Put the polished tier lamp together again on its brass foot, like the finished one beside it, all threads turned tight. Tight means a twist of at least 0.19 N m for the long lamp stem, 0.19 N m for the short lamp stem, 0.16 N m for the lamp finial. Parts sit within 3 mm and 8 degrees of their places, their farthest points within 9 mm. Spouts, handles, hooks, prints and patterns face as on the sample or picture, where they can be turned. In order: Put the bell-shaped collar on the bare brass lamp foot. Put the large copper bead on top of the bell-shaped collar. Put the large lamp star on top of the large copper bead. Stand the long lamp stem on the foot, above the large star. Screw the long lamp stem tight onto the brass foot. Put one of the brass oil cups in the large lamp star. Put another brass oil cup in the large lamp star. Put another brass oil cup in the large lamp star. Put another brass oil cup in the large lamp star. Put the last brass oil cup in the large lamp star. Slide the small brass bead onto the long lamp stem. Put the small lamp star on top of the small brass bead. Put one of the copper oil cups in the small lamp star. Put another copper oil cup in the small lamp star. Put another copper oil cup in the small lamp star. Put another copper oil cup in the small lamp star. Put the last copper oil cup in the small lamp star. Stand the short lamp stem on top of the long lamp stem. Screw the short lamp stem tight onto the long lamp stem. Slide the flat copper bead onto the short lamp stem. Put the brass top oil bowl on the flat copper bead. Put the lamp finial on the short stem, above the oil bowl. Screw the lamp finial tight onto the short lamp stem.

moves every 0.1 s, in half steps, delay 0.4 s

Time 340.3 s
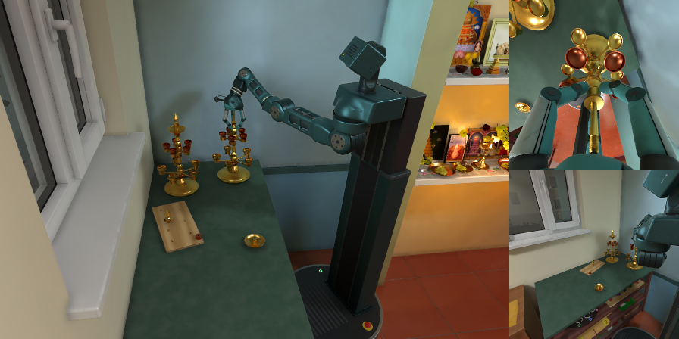C532 R479689653501600500579499562021t500481653i516509653m484509652e533652617

R500498500500604500500t500503498i497498498m504498498
R500498500500606500500t500501500i500500499m500500499
R500498500500582500500t500499500i501501500m499500500
Rt500498500i502501500m499501500
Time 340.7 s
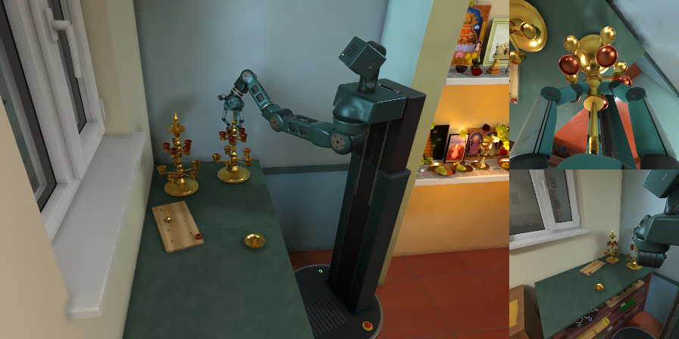C532 R479689653500600500597500525019t500482652i515509652m484509652e533665615

Rt500498500i502501500m499501500
Rt500497500i502501500m498501500
Rt500497500i503502500m497502500
Ri502501500
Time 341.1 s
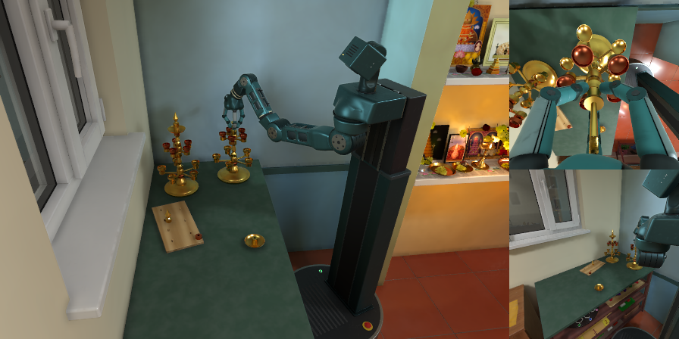C532 R479689653500600499590500457022t500481653i516509652m483510652e530674610

Rt500498500i502501500m499501500
hold
hold
Rm499500500
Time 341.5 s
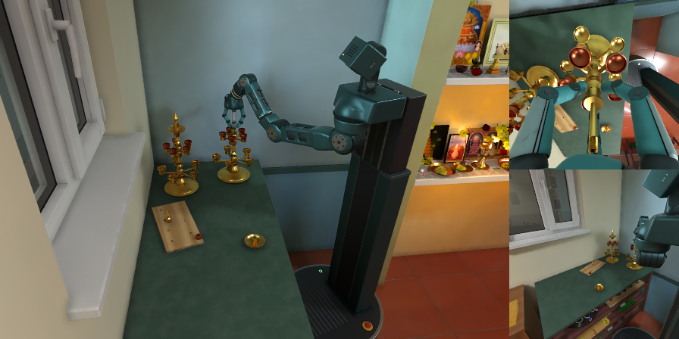C532 R479689654500600499589500454027t500478653i518511652m481511652e530673610

hold
R500500500500476500500
R502500499500436500500
R502500499500406500500
R502500499500394500500i501500500
R500498500499400503500t500505500i496498500m504498500
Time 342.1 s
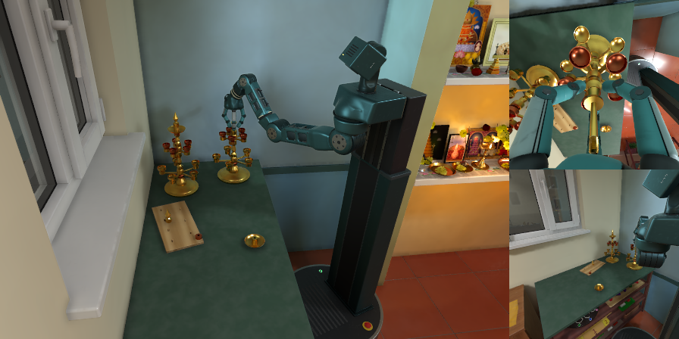C532 R479689653500600499589500454031t500476653i520512652m479512652e530673610

R498498501499416503500
R498498501501428502500t500506500m504498500
R500500500500446500500t500505500i496498500m504498500
Rt500501500i496498500m504498500
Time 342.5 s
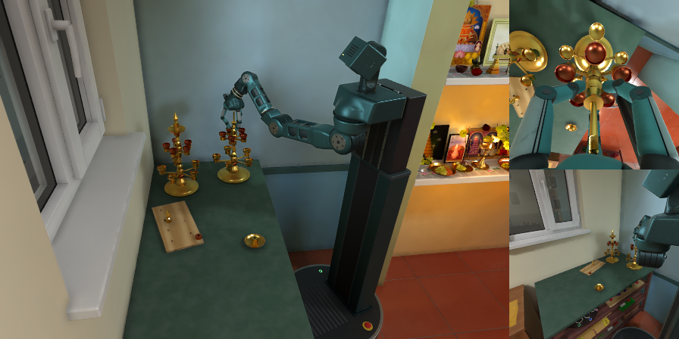C532 R479689653501600500599499511031t500476653i520512652m479512652e532668614

R503500501500512500500t500503499i498499499m502499499
R503500501500548500500t500506497i494497497m506497497
R502502499500574500500t500510495i491495494m509494494
R502500499500590500500t500510495i491494495m510494495
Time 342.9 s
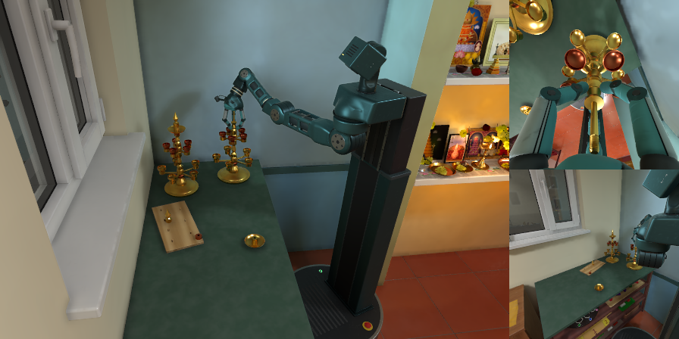C532 R479689653500600500580500560022t500481653i517510652m483510652e533653617

R502500499500600500500t500508496i492495496m508495496
R502500499500606500500t500503499i497498499m503498499
R502498499500604500500t500499500i501500500m499500500
R500498500500568500500t500499500i501501500m499501500
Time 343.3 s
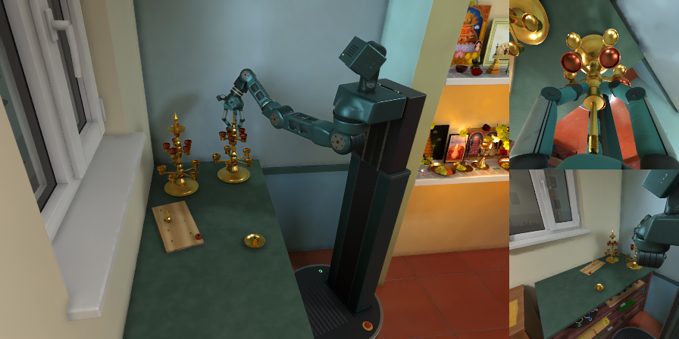C532 R479689653500600500593500536019t500482653i515509652m484509652e533662616

R500500500502524499500t500498500i502501500m498501500
R500500500502468499500t500498500i502501500m498501500
R502500499500422500500t500496500i504502500m496502500
R502500499500398500500t500496500m497502500
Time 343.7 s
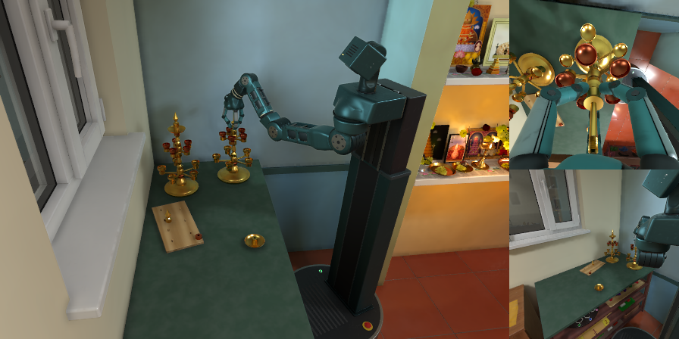C532 R479689653500600499593500464020t500481653i515509652m484509652e531673611

R500500500500394500500t500503500i500500501m501499501
R498498501498404501500t500506500i497498501m504498500
R500498500498420501500
R500498500500430500500t500501500i495497500m505497500
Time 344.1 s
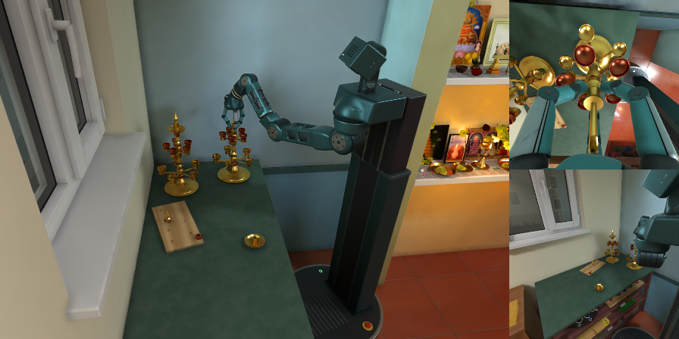C532 R479689653500600500597500478026t500478653i518510652m481511652e532672612

R502500499501454502500t500503499i498499499m502499499
Rt500506497i495497497m506497497
R502500499500524500500t500510496i491495495m509495495
R500500500499558498500t500507496i493496496m506496496
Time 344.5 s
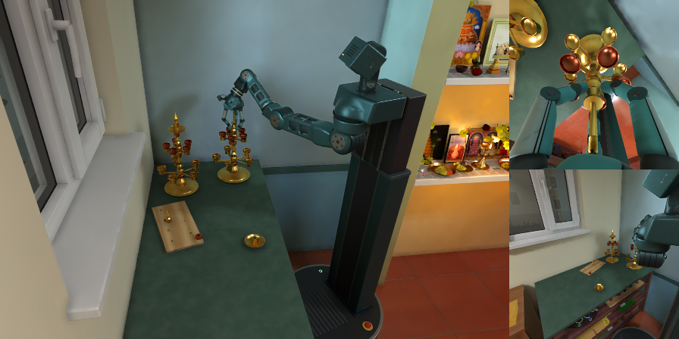C532 R479689653501600500590500544023t500481653i517510653m483510653e533660616

R502498499500580500500t500508496i492495496m507496496
R502498499500592500500t500507497i494496497m507496497
R502498499500602500500t500505498i495497498m505497498
R502498499500606500500t500502499i499499499m501499499
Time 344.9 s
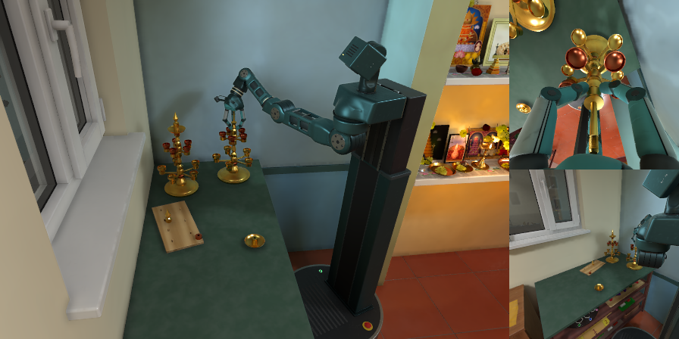C532 R479689653500600500582500557020t500482653i516509652m485509652e533656617

R502498499500596500500t500499500i501500500m499500500
R500498500502556499500t500499500i501501500m499501500
R500498500502508499500t500498500i502501500m498501500
R502500499500452500500t500498500i502501500m498501500
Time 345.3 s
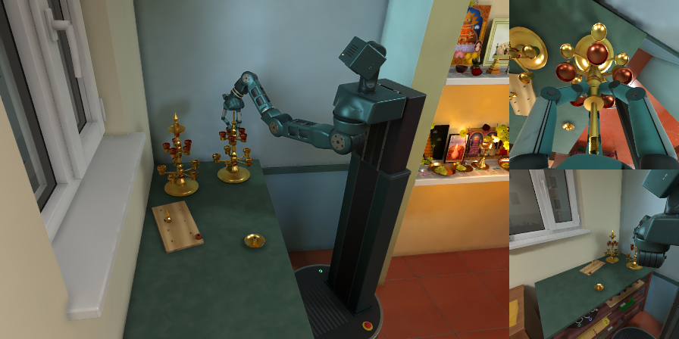C532 R479689653500600500600500496019t500482652i515509652m484509652e532670613

R502500499500412500500t500497500i503502500m497502500
R500500500500394500500t500497500m498501500
R500500500500396500500t500504500i497499500m503499500
R500498500498410501500
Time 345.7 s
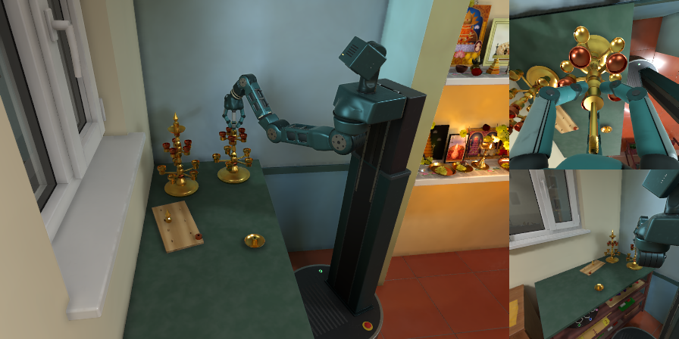C532 R479689653500600500589500455023t500480653i517510652m483510652e530674610

R500498500498424501500t500505500
R500500500500436500500t500500499i496498500m504498500
R502500499501462502500t500503498i498499499m501499499
R502500499501496502500t500506497i495497497m505497497
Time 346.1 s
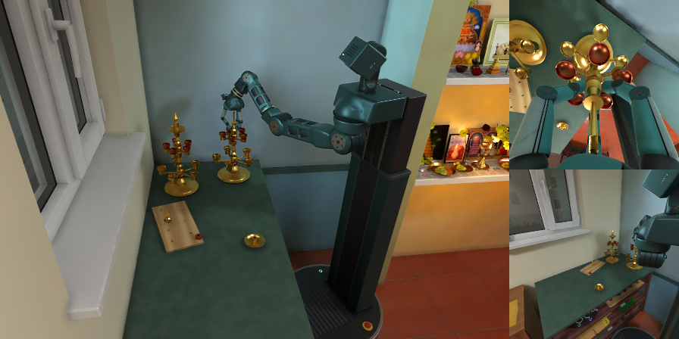C532 R479689653501600500598499522028t500478653i519511652m481511652e533666615

R500500500500536500500t500510496i491494494m509495495
R500500500499566498500t500510496i490494494m509495495
R500500500500584500500i490494495
R502498499500596500500
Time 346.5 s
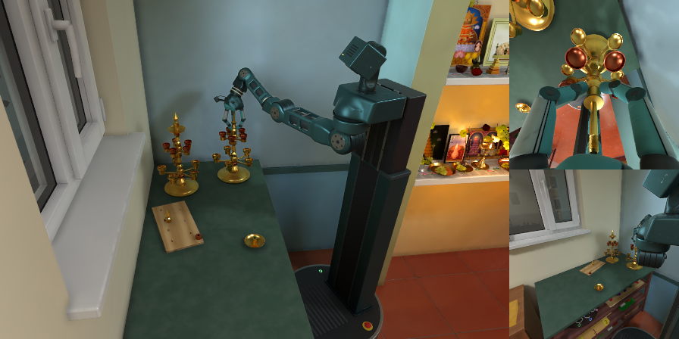C532 R479689653500600500579500562021t500480652i516509653m484509652e533653617

R502498499500604500500t500505498i495497498m505497498
R500500500500606500500t500501500i499500500m501500500
R500498500500586500500t500499500i501500500m499500500
Rt500498500i501501500m499501500
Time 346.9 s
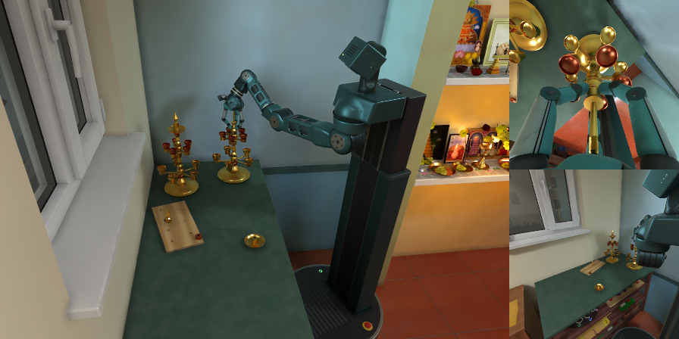C532 R479689653501600500596500527019t500482652i515509651m485509651e533665615

R500500500t500498499i502501499m498501499
R500500500502498499500t500498500i502501500m498501500
Rt500498500i502501500m498501500
hold
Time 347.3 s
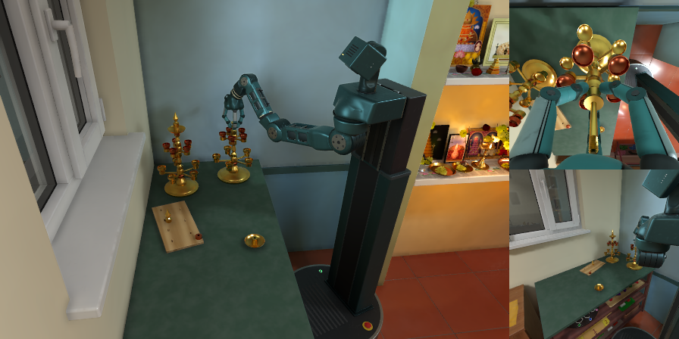C532 R479689653500600499590500457021t500481653i516509652m484509652e530674610

Rt500498500i502501500
R500500500500480500500m498501500
R500500500500440500500i502501500
R503500501500408500500t500499500i502501501m498501501
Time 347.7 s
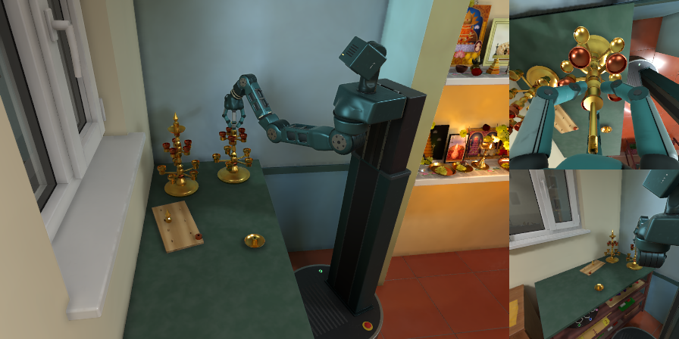C532 R479689654500600500589500454026t500478652i518510652m482510652e530674610

R503500501498394501500
R500500500498400501500t500505501i497498501m503498501
R500498500498414501500t500505500
R500498500501426502500t500505500i495497500m505497500
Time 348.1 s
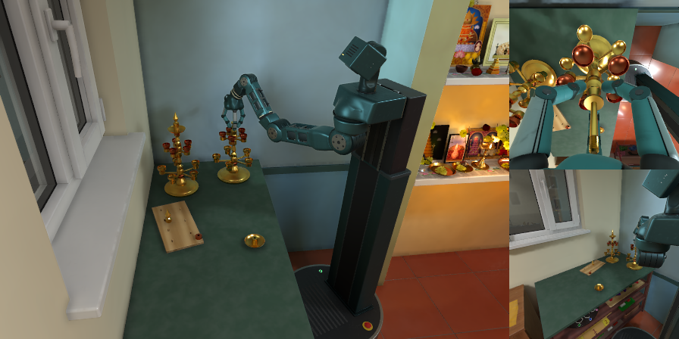C532 R479689653500600500596500471029t500477652i520511652m480511652e531673611

R500498500501442502500t500503500i495497500m505497500
Rt500503499i497498499m503498499
R500500500500508500500t500506497i494496496m506497496
R500500500500546500500t500509495i491495494m509495494
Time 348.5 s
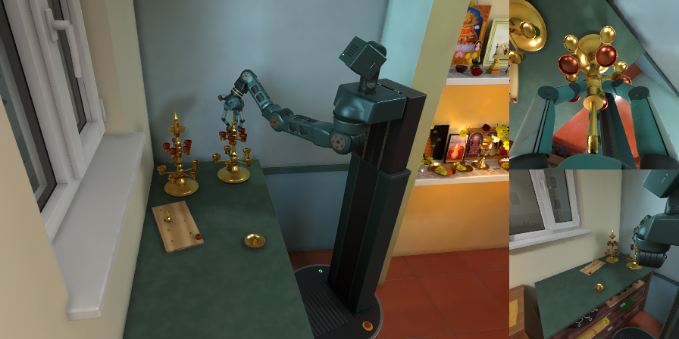C532 R479689653501600500592499540026t500479653i519511653m481511653e533661616

R500500500500572500500t500508496i491495495
R502498499500588500500
R502498499500600500500m508495496
R502498499500606500500t500503499i496498499m504498499
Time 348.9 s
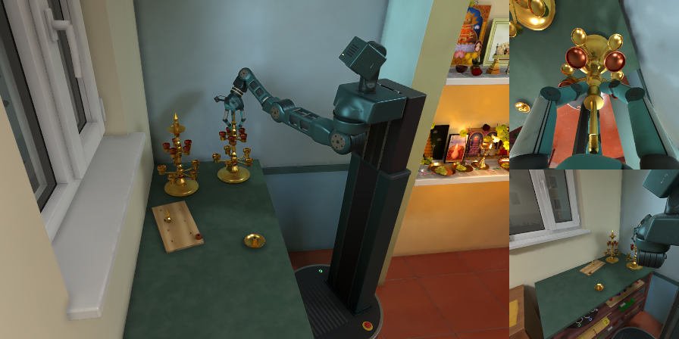C532 R479689653500600500580500559020t500481653i516509653m484509653e533654617

R502498499500606500500t500499500i501500500m499500500
R500498500500574500500
R500500500502528499500t500499500i502501500m499501500
R500500500502472499500t500498500i502501500m498501500
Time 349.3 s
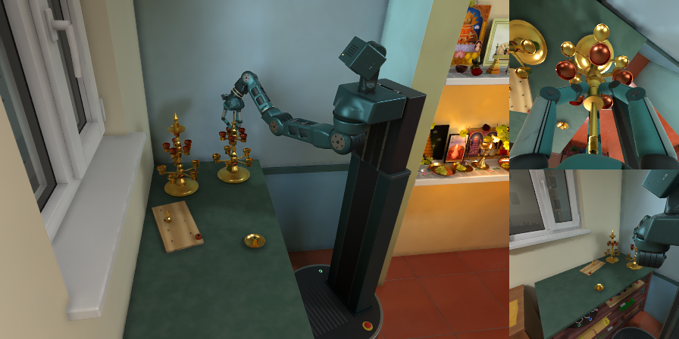C532 R479689653500600500600500503019t500482652i515509652m485509652e533669614

R500500500499426498500t500497500i503502500m498501500
R502498499499400498500
R502500499500394500500t500501500i499500500m501500500
R500500500499404503500t500505500i496498500m504498500
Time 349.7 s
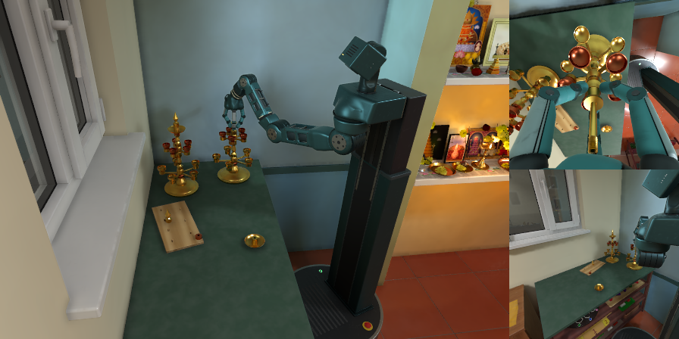C532 R479689653500600500588500453023t500480652i516509652m483510652e530674610

R500498500499418503500
R500498500498428501500t500505500i496498500m504498500
R500500500500450500500t500502499i499499499m501499499
R502500499500480500500t500505497i495497497m506497497
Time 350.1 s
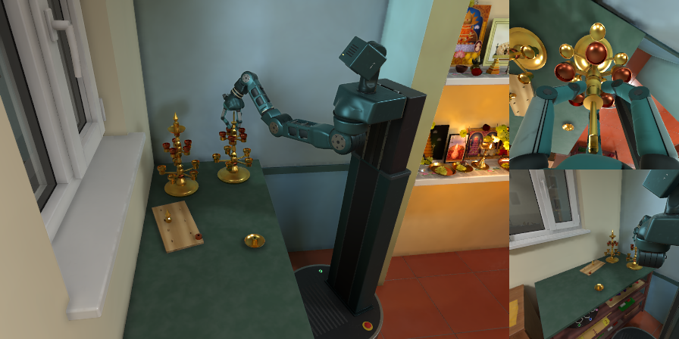C532 R479689653501600500599499514027t500478652i519511652m481511652e533667614

R502500499500520500500t500508496i491495495m510494495
R500500500500556500500t500509496i490494495m510494495
R500498500500578500500
R502498499500592500500
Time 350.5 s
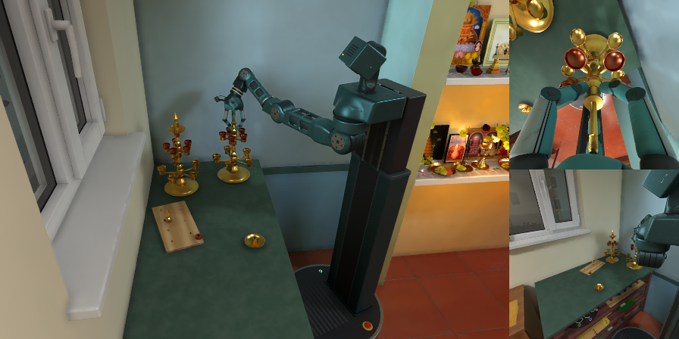C532 R479689653500600500579500561021t500481653i516509653m484509653e533653617

R500498500500602500500t500506497i493496496m507496496
R500498500502606499500t500502499i498499499m502499499
R500498500502600499500t500499500i501500500m499500500
R500498500501562502500t500499500i501501500
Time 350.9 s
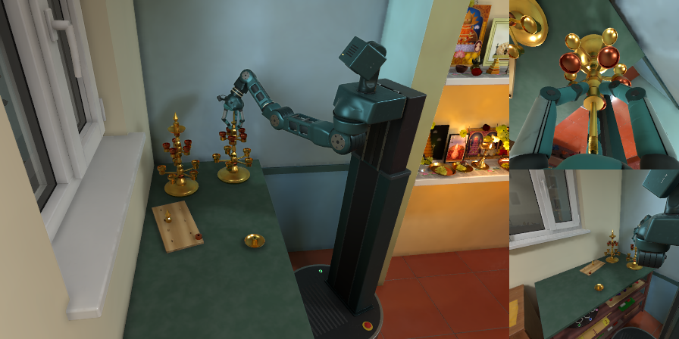C532 R479689653501600500594500533019t500482652i515509652m485509652e533663616

R500500500500512500500t500498500i502501500m499501500
R500500500500456500500t500498500i502501500m498501500
R500500500500416500500t500497500i503502500m497502500
R502500499500396500500
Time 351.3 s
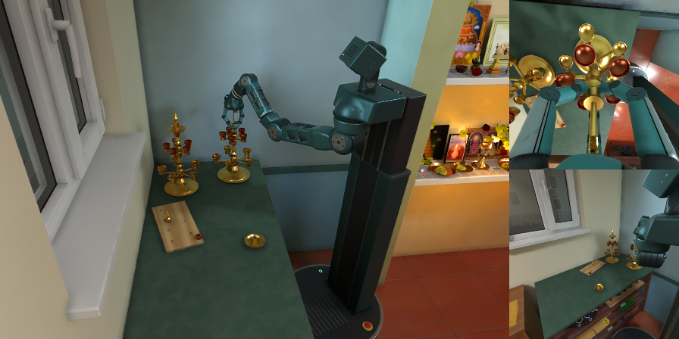C532 R479689653500600500592500462021t500481652i516509652m484509652e531673611

R502500499500396500500t500503500i498499501m502499500
R500498500500408500500t500505500m504498500
R500498500500422500500t500505500
R500500500498432501500t500500499i496497500m504498500
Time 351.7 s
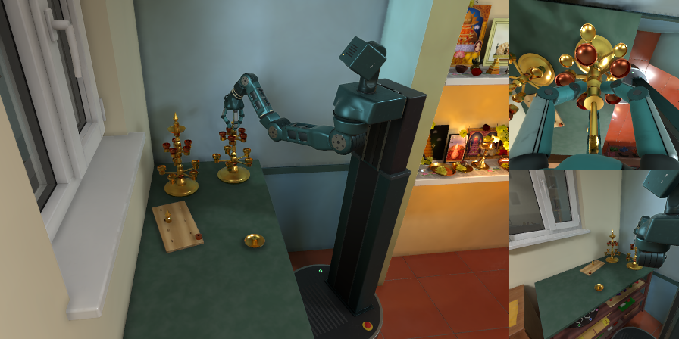C532 R479689653500600500598500481026t500478652i518510652m482510652e532672612

R502500499498458501500t500503498i496498498m503498498
R502500499501492502500t500506497i493496496m507496496
R500500500500532500500t500508497i491494494m508495495
R500500500500562500500t500506498i493496496m506497497
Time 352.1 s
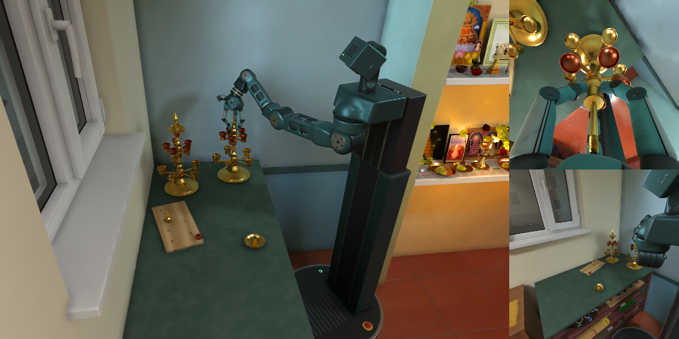C532 R479689653501600500588499547022t500481653i517510653m484509652e533659616

R500500500500582500500
R500498500502596499500t500506498i493496497m507496497
R500498500500604500500t500504499i495497498m504498498
R500500500500606500500t500501500i499500500m501500500
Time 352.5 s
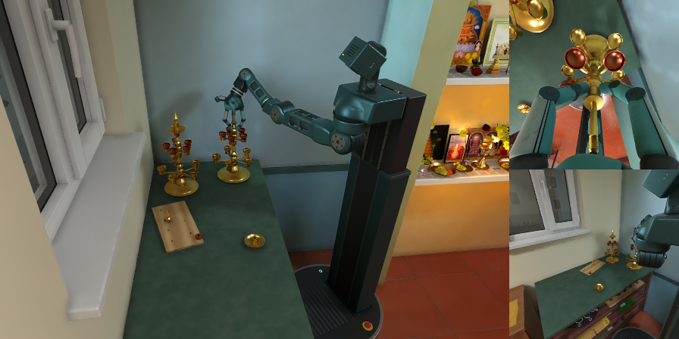C532 R479689653500600500584500555019t500481652i515509652m485509652e533656617

R500500500500590500500t500499500i501500500m499500500
R500500500502548499500t500498500i501501500m499501500
Rt500498499i502501499m498501499
Rt500497499i502501499m498501499
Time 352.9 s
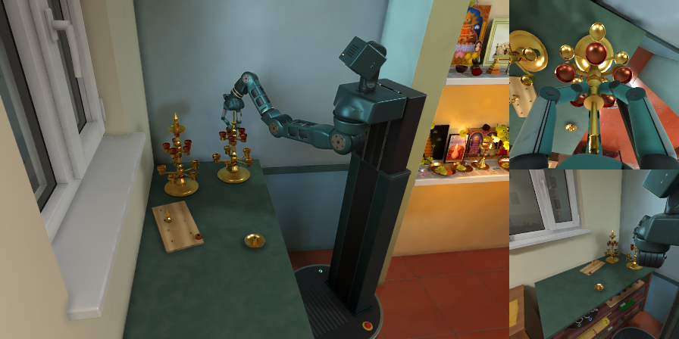C532 R479689653500600500600500492019t500482652i515509652m485509652e532671613

Rt500498500i503501500m498501500
hold
Ri502501500m498501500
R502500499500482500500t500499500i502501500m498501500
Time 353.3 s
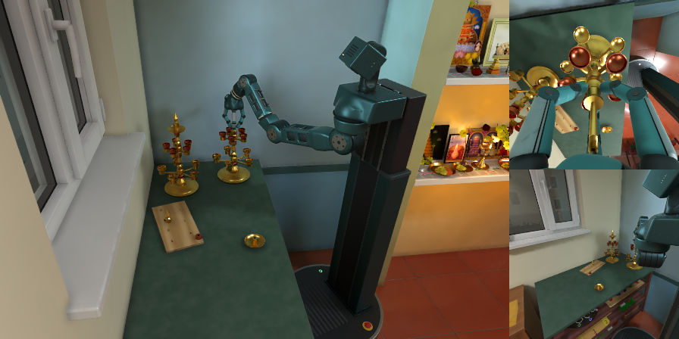C532 R479689653500600500588500453023t500479652i517510652m483510652e530674610

R502500499500444500500
R501500502500410500500
R501498502498394501500m499500501
R500498500498398501500t500504501i497498501m503499501
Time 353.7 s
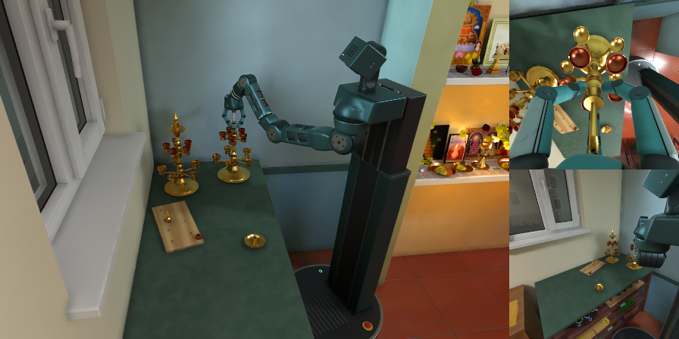C532 R479689653500600500589500454028t500477652i519511652m481511652e530674610

R500498500498414501500i496498500
R499500498500426500500t500504500m504497500
R500500500501440502500t500506500i495497500m505497500
R500500500501468502500m505497500
